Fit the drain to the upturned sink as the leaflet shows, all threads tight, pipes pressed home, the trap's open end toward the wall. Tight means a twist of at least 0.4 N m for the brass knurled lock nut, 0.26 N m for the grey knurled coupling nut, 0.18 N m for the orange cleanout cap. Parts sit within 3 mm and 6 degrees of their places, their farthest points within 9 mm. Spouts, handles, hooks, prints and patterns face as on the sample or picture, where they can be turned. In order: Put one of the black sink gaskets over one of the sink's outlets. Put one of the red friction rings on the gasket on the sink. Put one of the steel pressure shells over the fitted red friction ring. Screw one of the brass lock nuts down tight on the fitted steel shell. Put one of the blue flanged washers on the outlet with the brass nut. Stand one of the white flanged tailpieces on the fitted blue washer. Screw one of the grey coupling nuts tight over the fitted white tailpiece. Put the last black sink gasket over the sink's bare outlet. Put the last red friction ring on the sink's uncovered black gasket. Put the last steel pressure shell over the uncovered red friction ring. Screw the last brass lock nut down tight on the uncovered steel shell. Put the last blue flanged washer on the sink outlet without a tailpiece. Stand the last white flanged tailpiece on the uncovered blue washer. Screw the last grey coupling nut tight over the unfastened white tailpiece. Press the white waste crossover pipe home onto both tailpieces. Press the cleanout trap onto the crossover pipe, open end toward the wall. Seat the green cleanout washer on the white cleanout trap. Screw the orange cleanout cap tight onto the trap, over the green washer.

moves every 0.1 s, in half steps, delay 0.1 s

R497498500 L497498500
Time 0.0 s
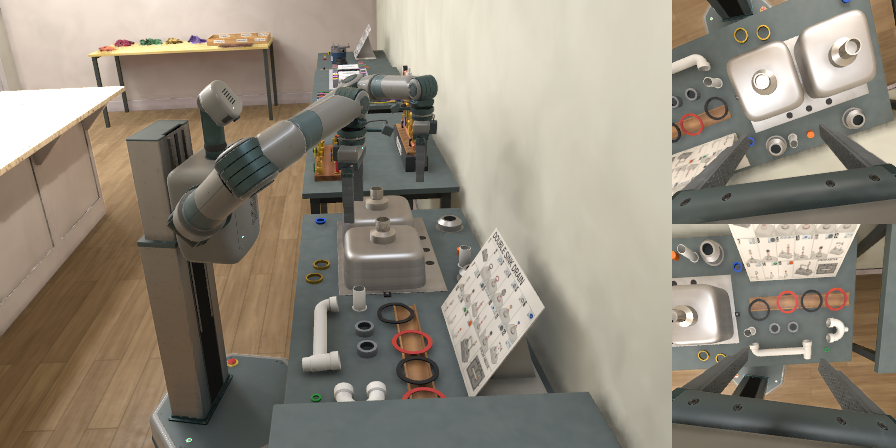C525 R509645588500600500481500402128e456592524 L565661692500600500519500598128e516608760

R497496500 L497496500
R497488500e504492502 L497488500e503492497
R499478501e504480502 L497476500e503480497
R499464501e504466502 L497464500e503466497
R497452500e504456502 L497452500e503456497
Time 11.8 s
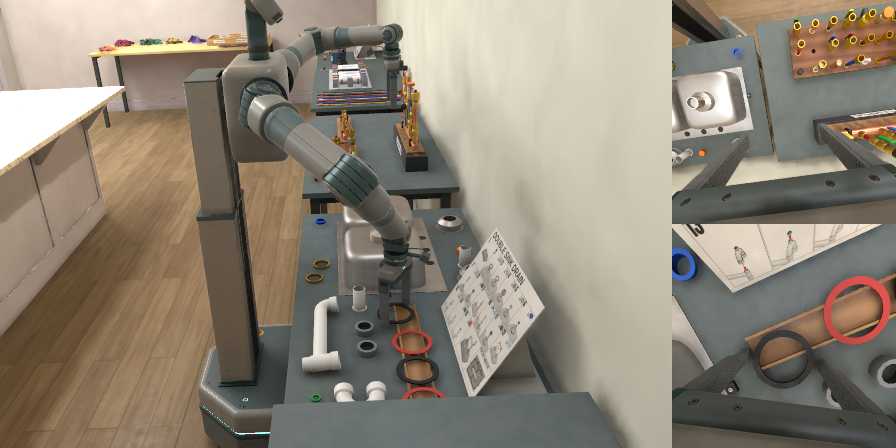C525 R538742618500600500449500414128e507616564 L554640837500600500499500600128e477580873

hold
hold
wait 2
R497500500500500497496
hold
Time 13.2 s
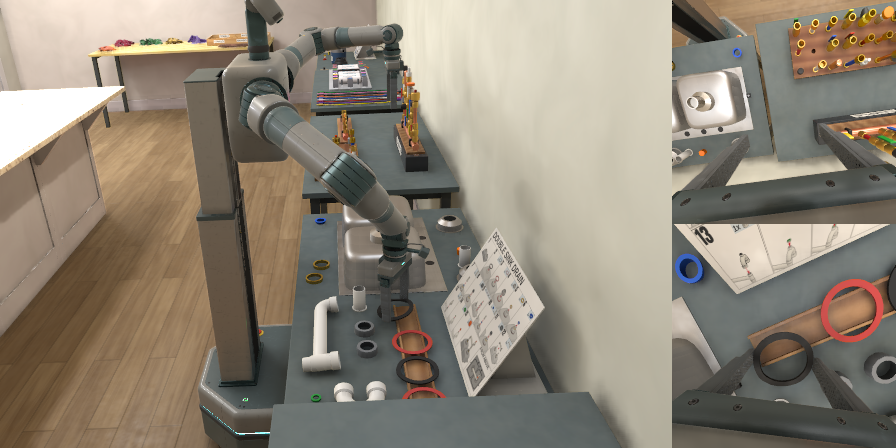C525 R538738618501600500448500414106e505614562 L554640837500600500499500600128e477580873

R497368532500494503500
R495368548499492501500
R496374564499490501500
R495384580500490500500
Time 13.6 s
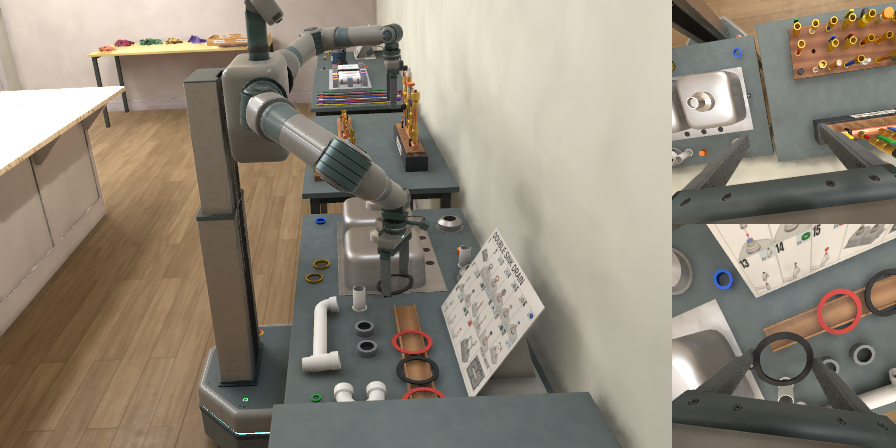C525 R538717623500600500450500413106e503604559 L554640837500600500499500600128e477580873

R495394595500490500500
R493404604501488501500e573460550
R492414613501488501500
R494426620500488500500
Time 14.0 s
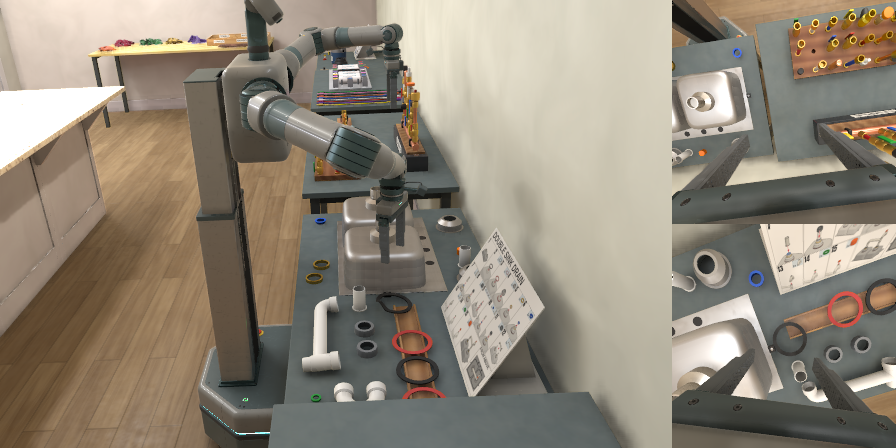C525 R537699637501600500455500410106e511598564 L554640837500600500499500600128e477580873

R493434629500488500500
R492444633500488500500e606472609
R493450634501486501500
R493460637501486501500
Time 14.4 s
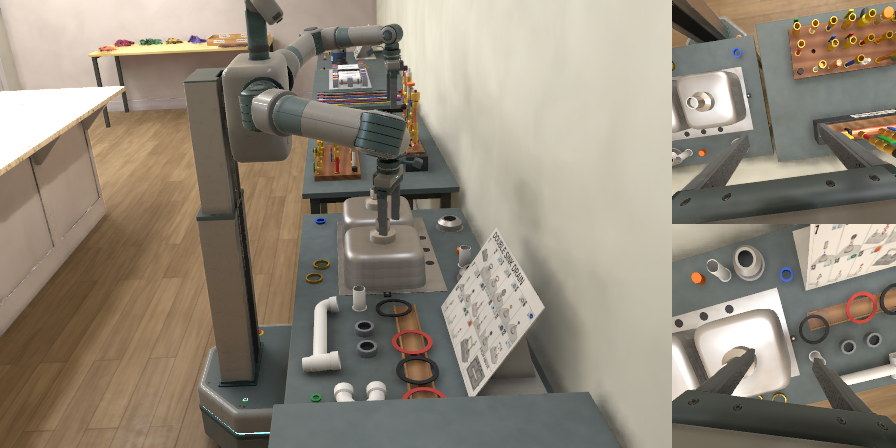C525 R536688658500600500462500408106e527593578 L554640837500600500499500600128e477580873

R491466638501486501500
R491472638500488500500
R491478638500488500500e573488645
R491482641501488499500
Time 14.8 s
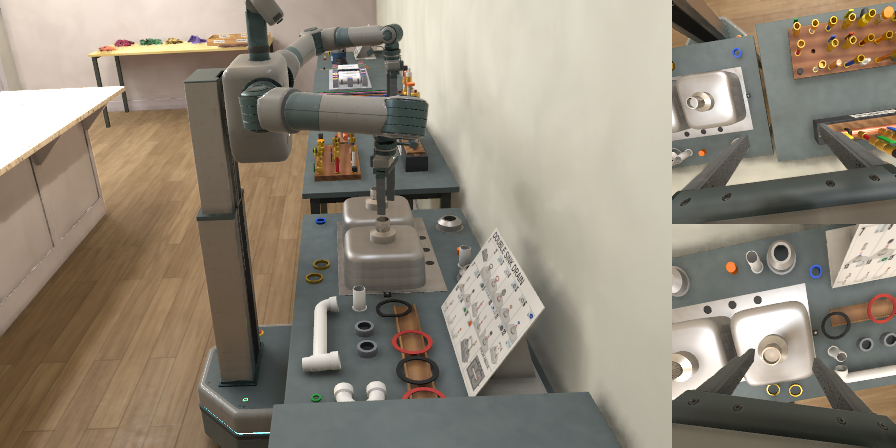C525 R536681681500600499469499405106e542590600 L554640838500600500499500600128e477581873

R493488643503486500500 L497498497
R493494643503486500500
R493498640503486500500
R491502641501488499500e523510650
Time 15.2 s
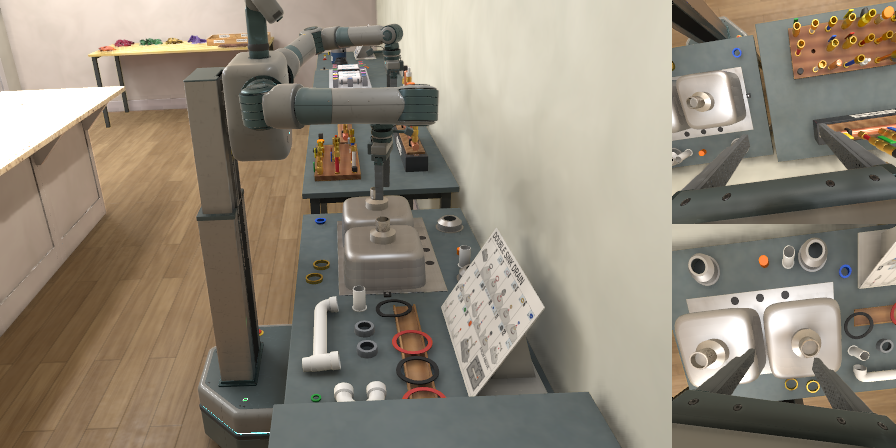C525 R535679704500600499476499403106e552589625 L554640838500600500499500600128e477579873

R491508641501488499500e515514646
R491514641501486499500e507518646
R493520640503486500500e500526639
R494532636503484500500
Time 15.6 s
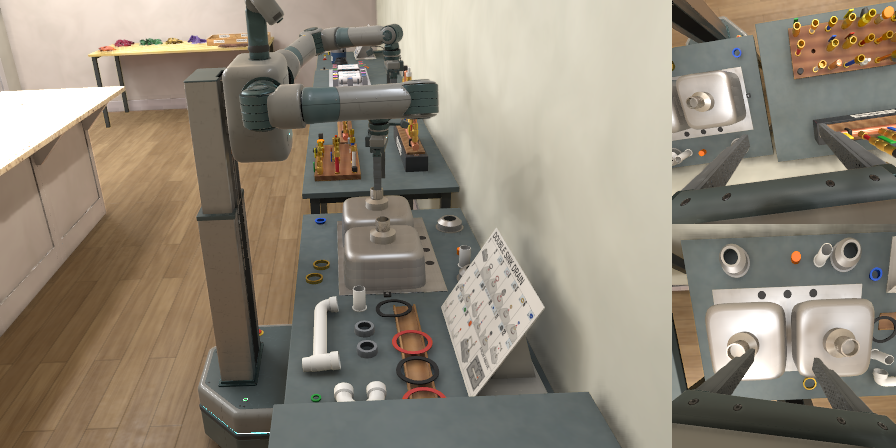C525 R534681728500600499483499401106e555591649 L554640838500600500499500600128e477581873

R493544626501484499500
R493560596501486499500
R494570565
R497576532
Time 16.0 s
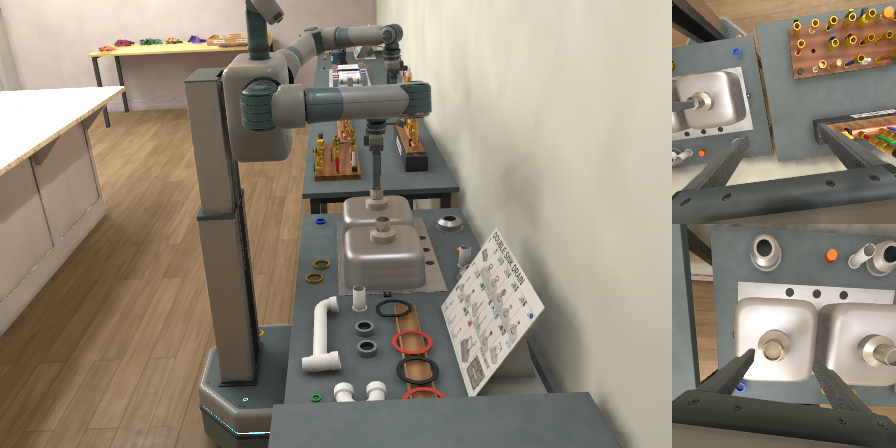C525 R533687750500600499492499400106e553597671 L554640838500600500499500600128e477580873

R500576511501498499500
R499566501
R499554499
R499534499
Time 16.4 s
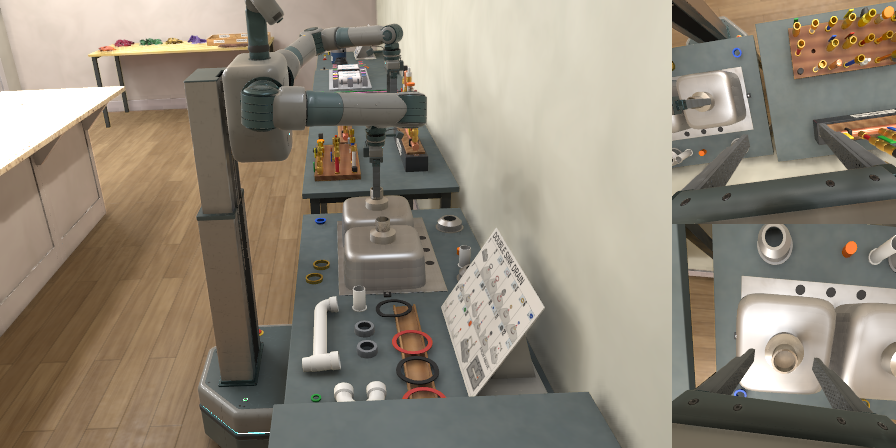C525 R533700754500600499494499400106e552606676 L554640837500600500499500600128e477580873

R499516499
hold
hold
hold
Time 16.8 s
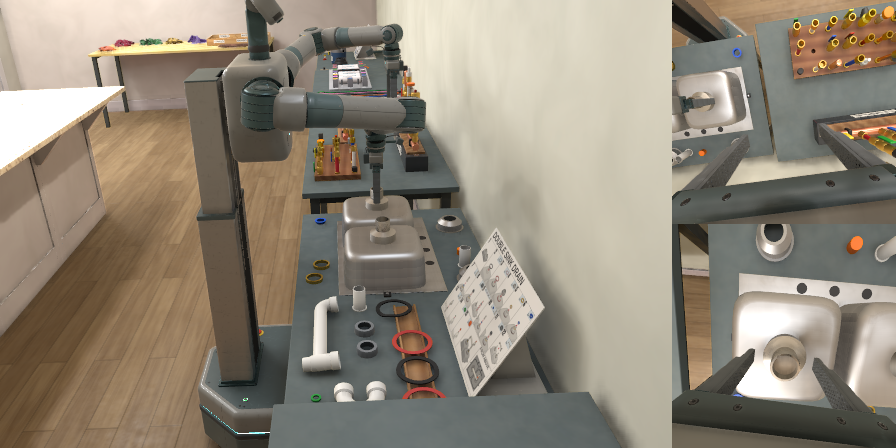C525 R533704754500600500494500400106e551609676 L554640838500600500499500600128e477580873

hold
hold
R497498497
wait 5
R497498497500500500520
hold
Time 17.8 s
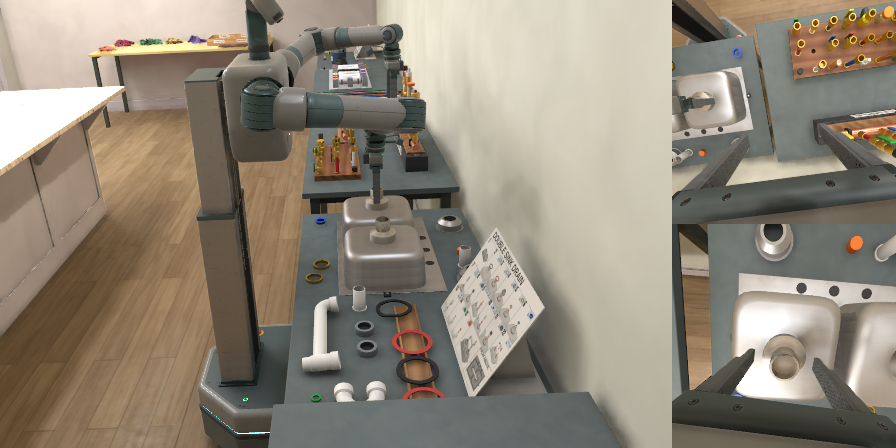C525 R533704754500600500494500400109e551609676 L554640838500600500499500600128e477580873

hold
R499498499
R499490499
R499478499
R499452499
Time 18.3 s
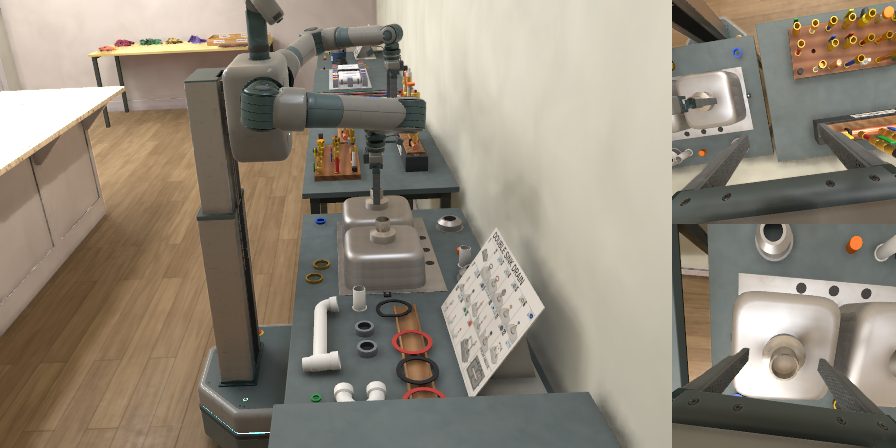C525 R533704754500600500494500400126e551609676 L554640838500600500499500600128e477580873

R499424499
R499396499
R497380497
R497374497
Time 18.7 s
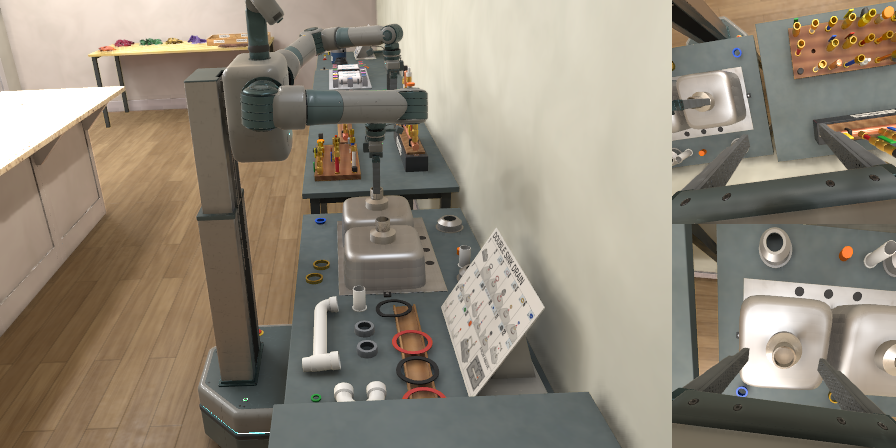C525 R533691754500600500494500400126e552602675 L554640838500600500499500600128e477580873

R497376497
R497392497
R497416497
R497446497
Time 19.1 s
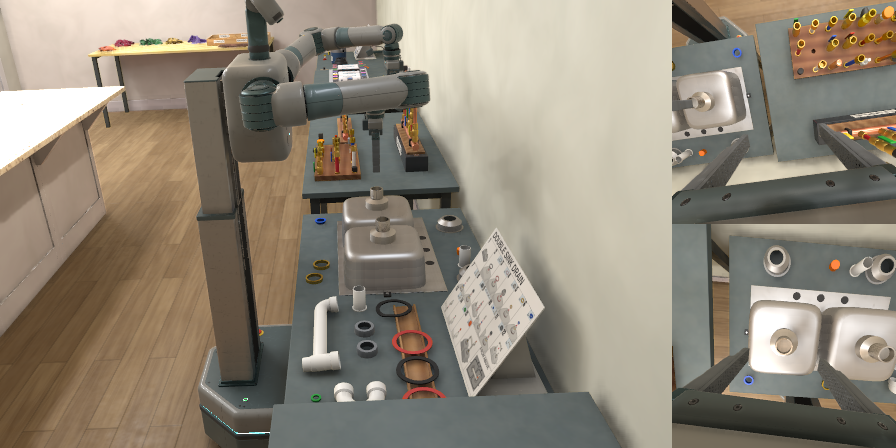C525 R533672754500600500494500400126e553589673 L554640838500600500499500600128e477580873

R499472499
hold
hold
hold
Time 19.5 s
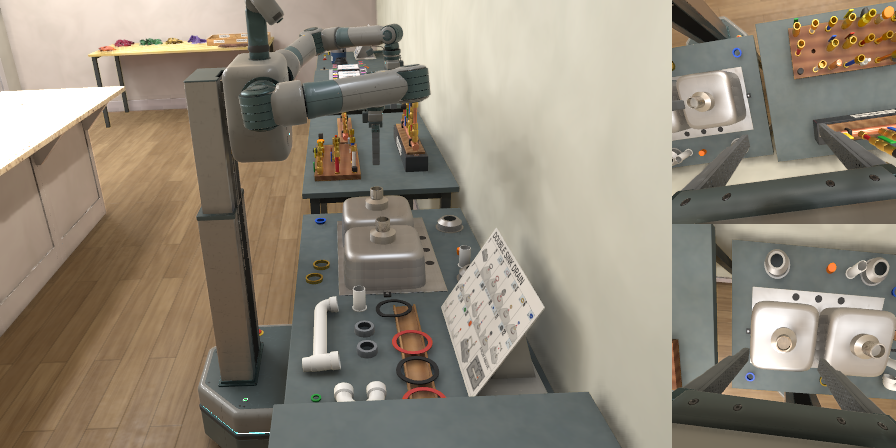C525 R533667754500600500494500400126e553585672 L554640838500600500499500600128e477580873

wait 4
R499486490500502500500
R498472477500504500500
R500460443501512499500
R499460411500518500500e508466420
